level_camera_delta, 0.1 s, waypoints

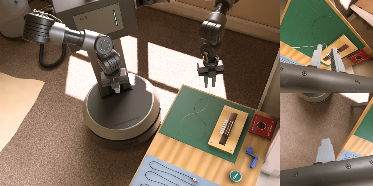R -227 1281 855, 0 100 0, 99 0 14, 0. L 189 1368 916, 1 97 -26, 100 0 5, 22. Camera 2315, -8 84 54, 100 10 0

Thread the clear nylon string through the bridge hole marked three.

R500500500500500499501 L500521496500500500500
